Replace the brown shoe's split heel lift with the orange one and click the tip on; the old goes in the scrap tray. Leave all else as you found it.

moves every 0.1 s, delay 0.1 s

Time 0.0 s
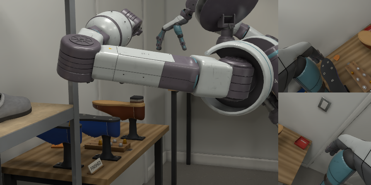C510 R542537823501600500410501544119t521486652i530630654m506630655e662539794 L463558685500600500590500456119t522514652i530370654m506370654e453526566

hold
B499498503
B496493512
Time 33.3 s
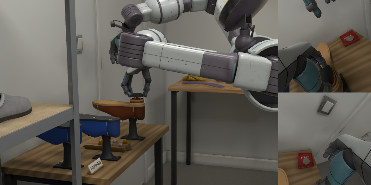C510 R474552790500600500457500590071t521512653i530603654m506603654e595478802 L495584751500600500595500468048t521477653i531409655m507408654e494526630

L500500500
hold
L499501500
L499503499
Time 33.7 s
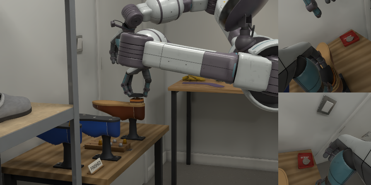C510 R474552790500600500457500591071t521512653i530603654m506603654e595478802 L495584751500600500595500468048t521477653i531409655m507408654e494526630

L499504499500501500500
L499504500
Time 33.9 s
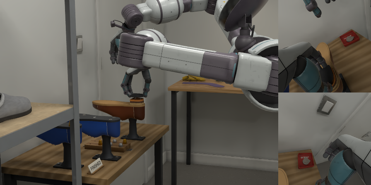C510 R474552790500600500457500590071t521512653i530603654m506603654e595478802 L495585751500600500595500468048t521477653i531409655m507408654e494526630

L499503500
L500504500
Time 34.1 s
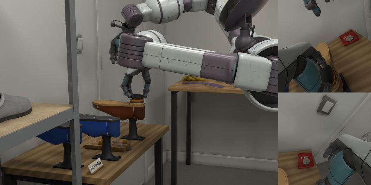C510 R474552790500600500457500590071t521512653i530603654m506603654e595478802 L495586750500600500594500467048t521477653i531409655m507408654e493527630

L500505500
L500505500
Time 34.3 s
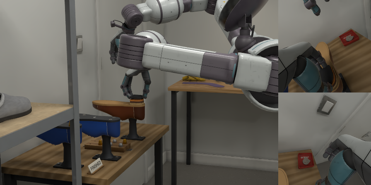C510 R474552790500600500457500590071t521512653i530603654m506603654e595478802 L495586750500600500594500467048t521477653i531409655m507408654e493527630

L500504500
Lt507446479
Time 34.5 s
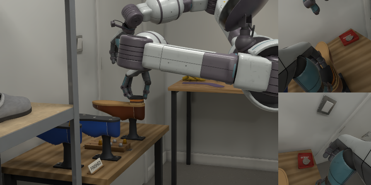C510 R474551790500600500457500591071t521512653i530603654m506603654e595478802 L495587750500600500594500467048t521477653i531409655m507408654e493528630

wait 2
L500508500
L500511501
L500514501
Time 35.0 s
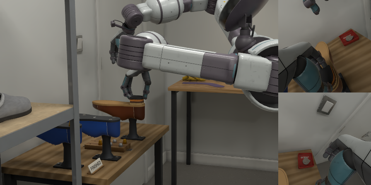C510 R474551790500600500457500590071t521512653i530603654m506603654e595478802 L495587750500600500594500467048t522477653i531409655m507408654e493528630

L500517501t506446479m499520494
L500519500
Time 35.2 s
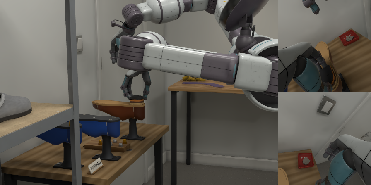C510 R475551790500600500457500590071t521512653i530603654m506603654e595478802 L495587750499600500594501467048t522477653i531409654m507408654e493528630

L500520500
L500520500
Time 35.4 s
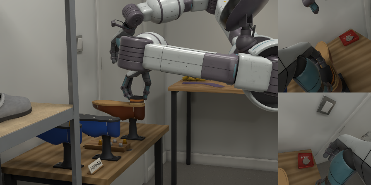C510 R475551790500600500457500590071t521512653i530603654m506603654e595478802 L495588751499600500594501467048t521477653i530409654m506408654e493529630

hold
hold
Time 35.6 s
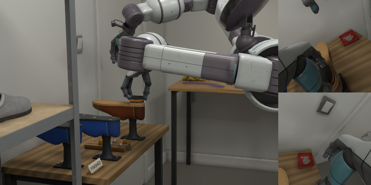C510 R475551790500600500457500591071t521512653i530603654m506603654e595478802 L495588751499600501594502467048t521477653i530409654m505408654e493529630

L500513500e500502501
L500507500e500500500
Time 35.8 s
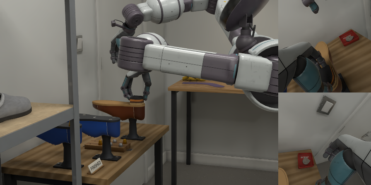C510 R475551790500600500457500591071t521512653i530603654m506603654e595478802 L495588751499600501594502467048t522477653i530409654m505408654e493529630

L500504500e500498499
L500501500
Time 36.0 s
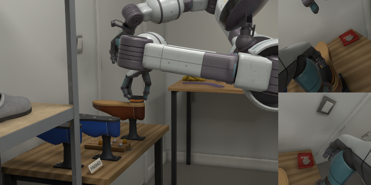C510 R474551790500600500457500591071t521512653i530603654m506603654e595478802 L495588751499600500594501467048t522477653i530409654m505408654e493528630

L500498500
L500497500
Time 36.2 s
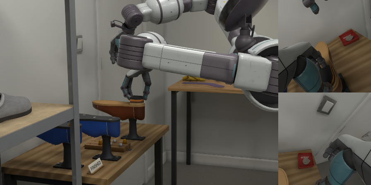C510 R474552790500600500457500590071t521512653i530603654m506603654e595478802 L495588751499600500594501467048t522477653i530410654m505408654e493528630

L500497500
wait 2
L500499500t502470493i499519496m501510498
L500500500t500501500i500501500m500501500
Li500499500m500499500
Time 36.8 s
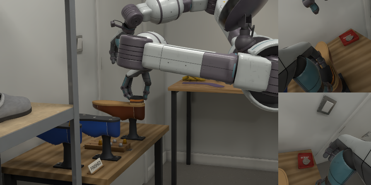C510 R474552790500600500457500591071t521512653i530603654m506603654e595478802 L495588751499600500594501467048t522478653i530409654m506408654e493528630

hold
Lt500499500i500499500m500499500
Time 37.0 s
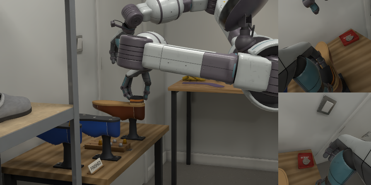C510 R474551790500600500457500591071t521512653i530603654m506603654e595478802 L495588751499600500594501467052t522480654i530408655m506407654e493528630

L500499500t500500499m500499500
L500494500t500503499i500496500m500495500
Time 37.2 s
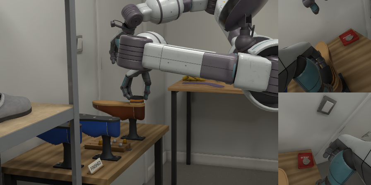C510 R474552790500600500457500590071t521512653i530603654m506603654e595478802 L495587751499600500594500467054t522480654i530407655m506406654e493528630

L500486499t500507500i500491500m500491500
L500477497t500508500i500489500m500490500
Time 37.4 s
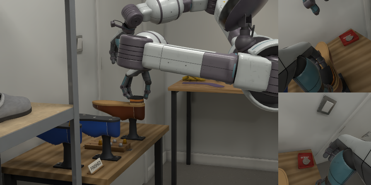C510 R474552790500600500457500591071t521512653i530603654m506603654e595478802 L495586751500600500594500467058t522482653i530405655m506403654e493527630

L500469494t500507500i500489500m500490500e501484492
L499461488t500507500i500490500m500490500e502477488
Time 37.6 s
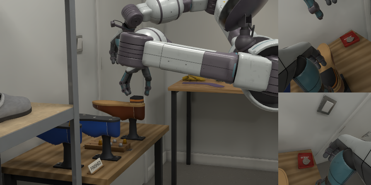C510 R474552790500600500457500590071t521512653i530603654m506603654e595478802 L495581750500600500594500467070t521487653i530397655m505396654e493526629

L498456483i500495500m500494500e502475484
L498458481t500502500m500498500e501479480
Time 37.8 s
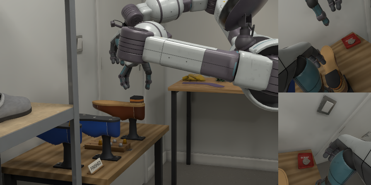C510 R474552790500600500457500590071t521512653i530603654m506603654e595478802 L495573747499600500594500467081t521491653i530391655m505390654e494521627

L498462484i499501500m500501500e502480484
L499473488m500502500
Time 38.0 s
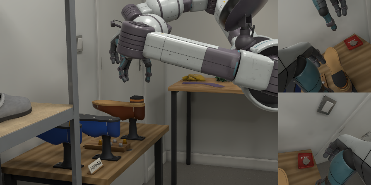C510 R474551790500600500457500590071t521512653i530603654m506603654e595478802 L494564744500600500594500467082t521493653i530390655m505389654e494517623

L499481492i500501500
Li500501500
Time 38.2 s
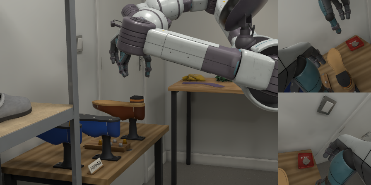C510 R474551790500600500457500590071t521512653i530603654m506603654e595478802 L494559741500600500594500467081t521492653i530391655m505390654e495513621

L499497499
hold
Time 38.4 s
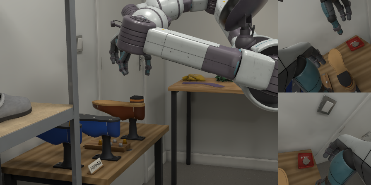C510 R474552790500600500457500591071t521512653i530603654m506603654e595478802 L494558741500600500594500467081t521492653i530391655m505391654e495513620

hold
hold
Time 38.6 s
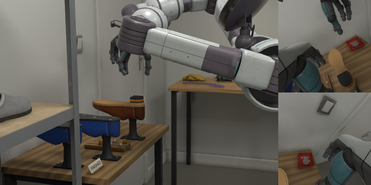C510 R474552790500600500457500591071t521512653i530603654m506603654e595478802 L494558741500600500594500467081t521492653i530391655m505391654e495512620

hold
hold
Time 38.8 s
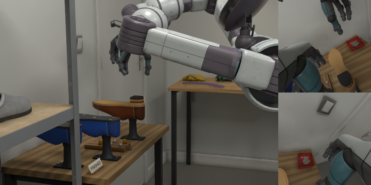C510 R474552790500600500457500591071t521512653i530603654m506603654e595478802 L494558741500600500594500467081t521492653i530391655m505391654e495512620

hold
hold
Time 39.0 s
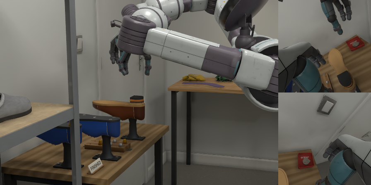C510 R474552790500600500457500591071t521512653i530603654m506603654e595478802 L494558741500600500594500467081t521492653i530391655m505391654e495512620

hold
hold
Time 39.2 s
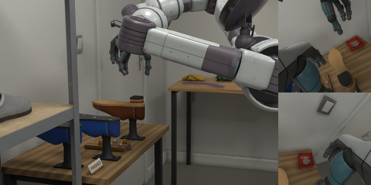C510 R474552790500600500457500591071t521512653i530603654m506603654e595478802 L494558741500600500594500467081t521492653i530391655m505391654e495512620

done
